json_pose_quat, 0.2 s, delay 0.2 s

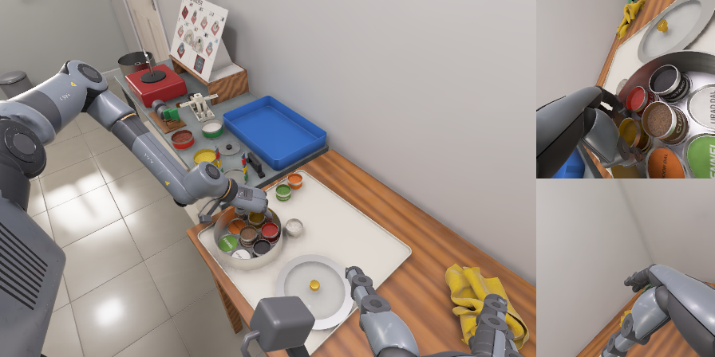R 563 -125 1261, 49 76 -43, 84 -55 -1, 96, tips 17 -13 122, 29 106 123, 6 107 125, -18 107 121. L 470 335 848, 11 24 -96, -96 29 -4, 35, tips 18 -11 124, 27 -80 125, 6 -45 65, -13 -42 57. Base. Camera 411 -214 1543, 13 70 -70, 97 -23 -5
{"right": {"position": [0.563, -0.125, 1.261], "rotation": [0.259, -0.746, -0.400, -0.465], "gripper": 0.096, "thumb": [0.017, -0.013, 0.122], "index": [0.029, 0.106, 0.123], "middle": [0.006, 0.107, 0.125], "ring": [-0.018, 0.107, 0.121]}, "left": {"position": [0.470, 0.335, 0.848], "rotation": [0.119, -0.592, 0.795, 0.066], "gripper": 0.035, "thumb": [0.018, -0.011, 0.124], "index": [0.027, -0.080, 0.125], "middle": [0.006, -0.045, 0.065], "ring": [-0.013, -0.042, 0.057]}, "base": [0.000, 0.000, 0.000]}

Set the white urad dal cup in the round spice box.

{"left": {"position": [0.470, 0.335, 0.857], "gripper": 0.037, "thumb": [0.018, -0.009, 0.124], "index": [0.027, -0.083, 0.125], "middle": [0.006, -0.044, 0.074], "ring": [-0.013, -0.041, 0.066]}}
